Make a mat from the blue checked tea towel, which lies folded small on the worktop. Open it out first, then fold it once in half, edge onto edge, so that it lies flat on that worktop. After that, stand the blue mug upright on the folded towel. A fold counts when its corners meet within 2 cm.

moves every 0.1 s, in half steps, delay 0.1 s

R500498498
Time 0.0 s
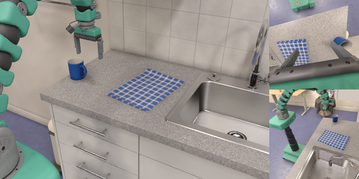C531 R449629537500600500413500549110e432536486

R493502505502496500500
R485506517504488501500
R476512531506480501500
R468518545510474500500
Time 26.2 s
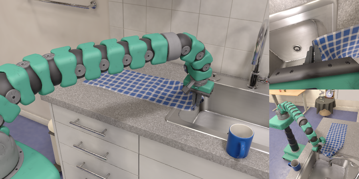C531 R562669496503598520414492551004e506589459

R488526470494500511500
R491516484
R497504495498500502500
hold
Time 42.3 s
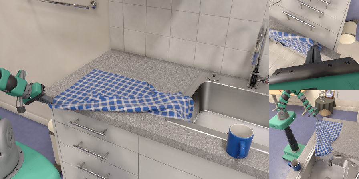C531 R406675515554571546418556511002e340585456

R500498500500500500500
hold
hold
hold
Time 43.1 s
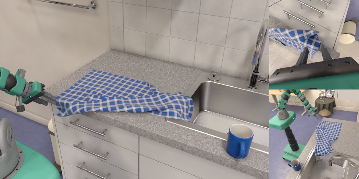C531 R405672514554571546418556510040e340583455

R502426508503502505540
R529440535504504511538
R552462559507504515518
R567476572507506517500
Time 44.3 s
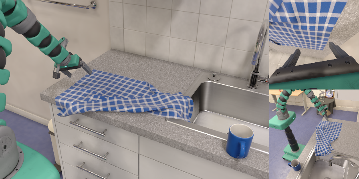C531 R437658550534581549406525524100e392557485

R569498572507506517500
R570506574508506519500
R567516572507506517500
R561532561507506515500
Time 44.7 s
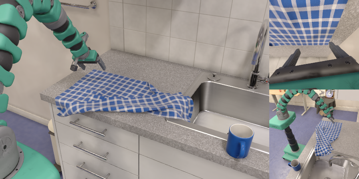C531 R451659567525583550405511529100e420558494

R549538551507506513500
R538536535504504509500
R525524524503504505500
R515510513e509516515
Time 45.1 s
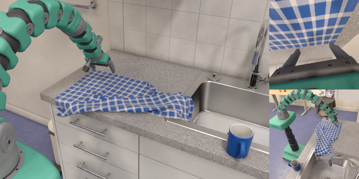C531 R460667576518584551405501532100e435570499

R505504503502500500500
hold
hold
hold
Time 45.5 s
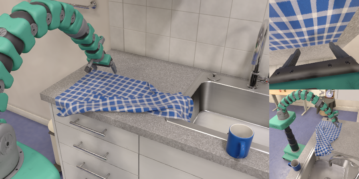C531 R461668577518583552406500533100e436572500

hold
R498516498504500499500
R498532498506500499500
R500534498
R502522500504500499500
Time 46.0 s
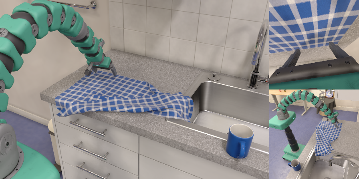C531 R461672577519582554406500533100e436575501

R500510500
hold
hold
R500500500
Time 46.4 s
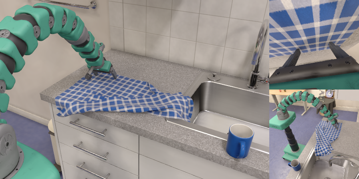C531 R461676577519581555406500533100e436578501

hold
R500500498
hold
hold
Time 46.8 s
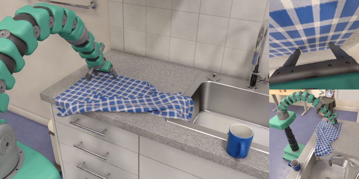C531 R461676578519581555406500533099e436578501

R496502519
R494502540
R491504555
R490502563500500500500
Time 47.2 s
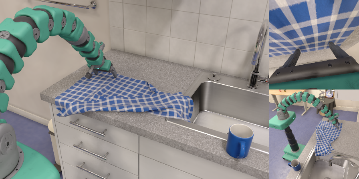C531 R461676582519581555406500533100e435580504

R487502568
R487502570
R489502565
R489502565
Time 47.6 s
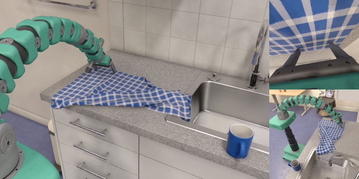C531 R459676596519582554406500533100e430589511

R490502553
R494502540
R494502522
hold
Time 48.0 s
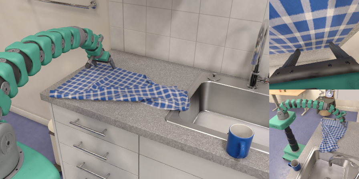C531 R457676607519582554406500533100e428602517

hold
hold
hold
hold
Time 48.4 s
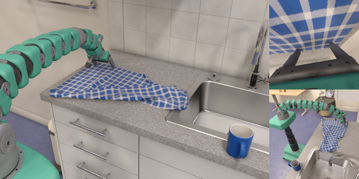C531 R457676608519581555406500533100e427603517

R498480500
R502458498500500500490
R514432489500500500484
R532426475498502502460
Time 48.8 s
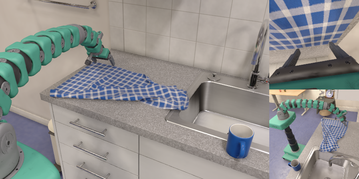C531 R457670608519581555406500533095e427599516

R555438460496504503464
R575456448496506501481
R586474442496506501500
R588482440495506503500
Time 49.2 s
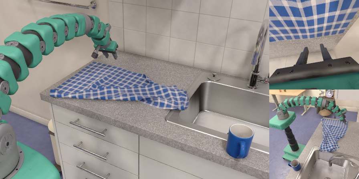C531 R470659600520582553407500536040e435585512

R588492438495506503500
R586496440496506503500
R586496440496506501500
R589498437496506501500
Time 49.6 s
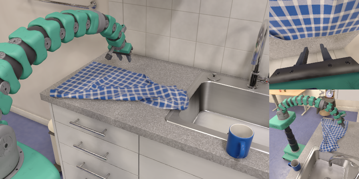C531 R489658587521584550408499540040e448580505

R588498438496506501500
R588496438496506503500
R586496440496506503500
R588498440496506501500
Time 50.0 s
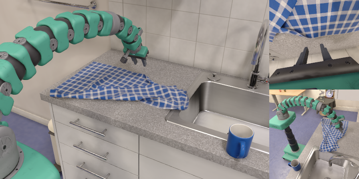C531 R508658574522586547410499544040e461578498

R586498440496506501500
R588498440496506501500
R588500440496506501500
R584508440496506501500
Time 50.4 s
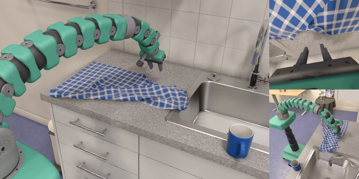C531 R528658562523587543412499548040e473580491

R575524446496506501500
R566530454498506500500
R548528466498504500500
R532520475
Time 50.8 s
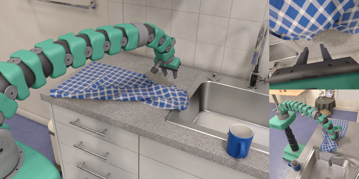C531 R543664551524588540414500551040e483588486

R514508487
R503500493500502500500
R498496498
hold
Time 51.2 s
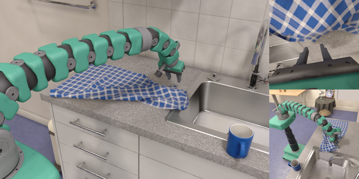C531 R546666549524589539415500552040e486592484

R500498500500500500497
R499512504504496497497
R500526508505494497500
R497534507504496497500
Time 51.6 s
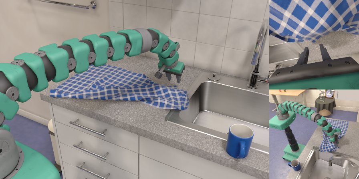C531 R546668550524588541414500550037e486593484

R499532506504498497500
R498526502
R500518498
R500508498
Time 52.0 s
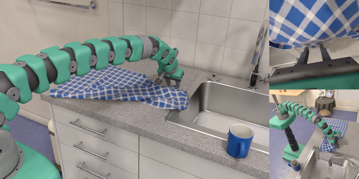C531 R546675551524587543413500549037e487598485

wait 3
R500500498
R500502498500500500492
R502502498
R504502497500500500490
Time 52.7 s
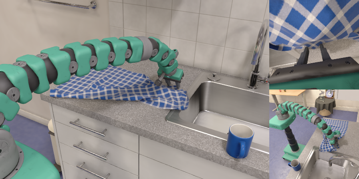C531 R546676551524587543413500549037e487599485

R505502495500500500492
R505502495498500500490
R507502495498498500493
R505502497500498500491
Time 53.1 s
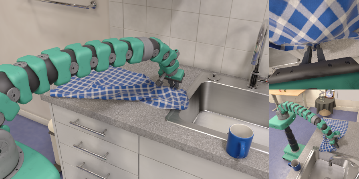C531 R548676550524587543413500549014e488600484

R505502495500500500500
R503502495500500500495
R505502493
R505502493
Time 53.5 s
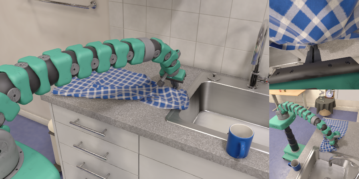C531 R549676550524587544413500549002e489601483

hold
hold
R500502498
hold
R499498496
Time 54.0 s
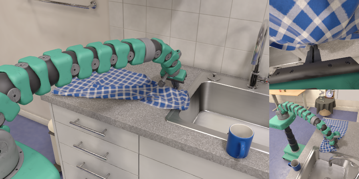C531 R550676549524587544413500549002e489601483

R495482487500498500500
R491462477500496498500
R485440466501492496500e491420473
R482430459502490498500e493412463
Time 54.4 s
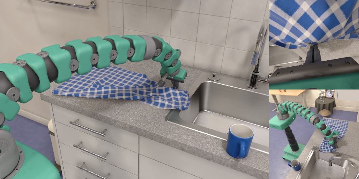C531 R549673547524586544412500547002e489594481

R478430449502490498500
R478430441502490498500
R475434436502490498500
R475438425503490495500
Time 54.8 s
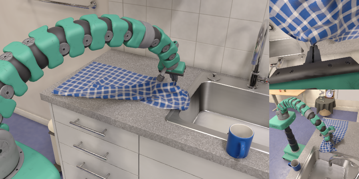C531 R544659537523585548409502541002e488574470

R471444414503488495500
R469452406501486496500
R466460403502486498500
R468468398502488498500
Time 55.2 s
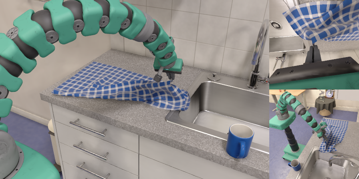C531 R538647520523582552406506533002e488557450

R467474396503488495500
R469484394503488495500
R469490394503488495500
R473498393503488495500
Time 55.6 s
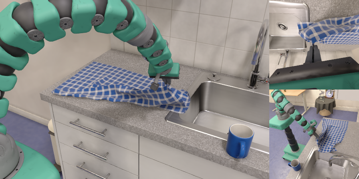C531 R531642498522579557404509525002e489550425

R473510393501486496500
R477526394501486496500
R482538400503488495500
R488556407503490495500
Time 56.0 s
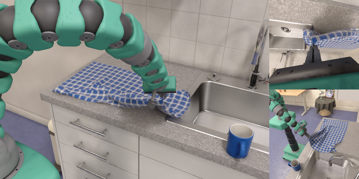C531 R525644476520576561402513516002e489552398

R493570416503490493500
R498578427503488493500
R500582437501488496500e506586436
R502576449501492496500e506572460
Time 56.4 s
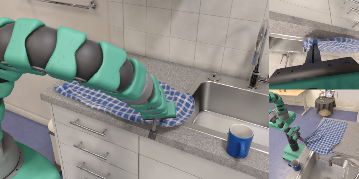C531 R524658459519573566402518508002e490569377

R505560464501492496500e510550480
R505546473499494496500e513534491
R504536479499496496500e509526494
R500516490e508508498
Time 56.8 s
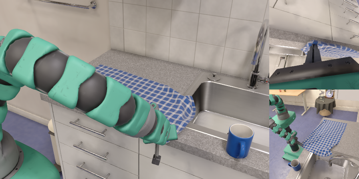C531 R525672450517571569402521503002e491582369

Re504500501
hold
hold
hold
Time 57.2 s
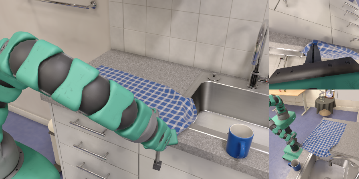C531 R525675449518571569402522503002e492583369

hold
R500498500500500500533
hold
hold
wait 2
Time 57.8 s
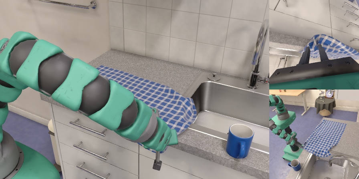C531 R525675449518571569402522503035e492583369

hold
hold
hold
hold
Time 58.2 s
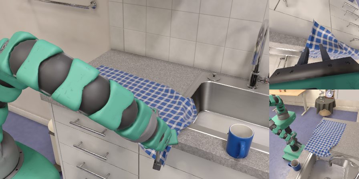C531 R525675449518571569402522502035e492583369

R496478489
R493456483500500500520
R490434492498502502500
R487426515498502502540
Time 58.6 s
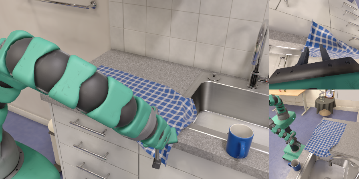C531 R524671447518571569402522503035e491579367

R482440553497504505540
R482462585497506507524
R482478605497506507500
R480486606497508507500
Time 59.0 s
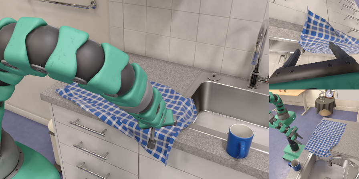C531 R521659457517573566402518505099e491565378

R480492606497508505500
R480498606497508505500
R478498606497506507500
R479498608497506507500
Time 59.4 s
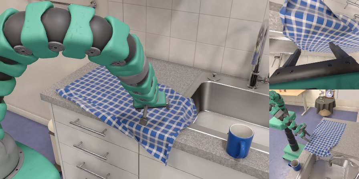C531 R516657479517576562401514510099e491561402

R479498608497508505500
R480498606497508505500
R478498606497508505500
R480500606497508505500
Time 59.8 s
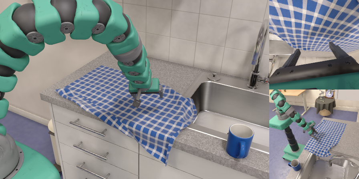C531 R512657502516580558402509515099e487557430

R480498606497508505500
R480498606499508504500e454500625
R481496608499508504500e448506620
R478500606497506507500e454518607
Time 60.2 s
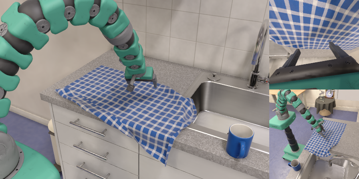C531 R507658525516582555402506521099e477556457

R481502608499506504500e463530591
R479514602499508504500
R486528593499508504500
R487540576499506504500
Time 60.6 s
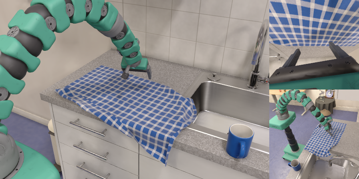C531 R503660547516585550404503526099e466561479

R491538555501504504500
R491526538501502504500
R496512519
hold
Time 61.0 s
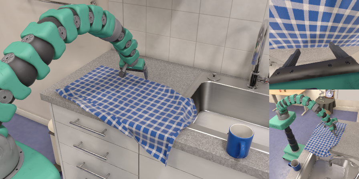C531 R500668560515586548404500529099e465573488

R502498498
hold
hold
hold
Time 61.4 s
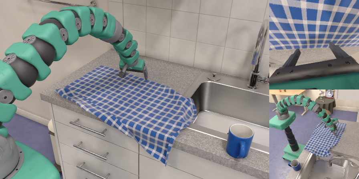C531 R500668561515586549404500529099e465574488

R500514498
R500532498
R500536498
R500526498
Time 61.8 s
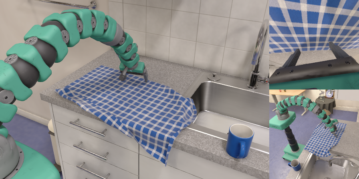C531 R500673561515586549404500529099e466577489

R500512498
hold
hold
R485498515
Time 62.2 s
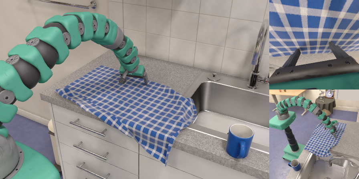C531 R500676561515586549404500529099e467580489

R470500533
R460500545500498500500
R461500551500496500500
R469500559500496500500
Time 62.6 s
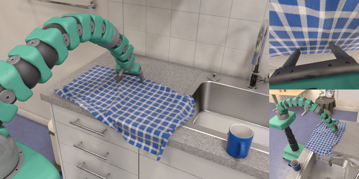C531 R494676568514586549404500529099e463581493

R480500565500496500500
R495500568502496500500
R503500565502496500500
R509500553
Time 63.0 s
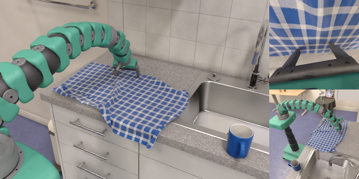C531 R491676582513586549403500526099e461589499

R506500542502498500500
R502500522
hold
hold
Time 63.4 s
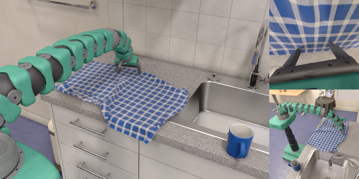C531 R492676589513586549403500525099e462599503

hold
hold
hold
hold
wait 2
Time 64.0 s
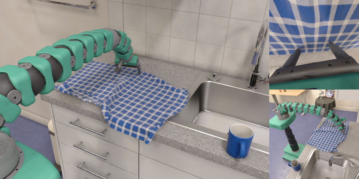C531 R492676589513586550403500525099e462599503

R500480500
R498456498498500500490
R488434492498504502492
R475426485497508505465
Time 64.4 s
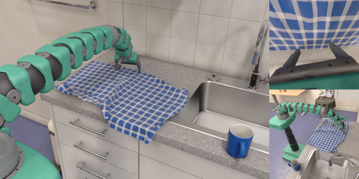C531 R491671589512586549403500525099e462596503

R452436473492516510500
R431454463489522516460
R420468455487526519479
R419476453487528517500
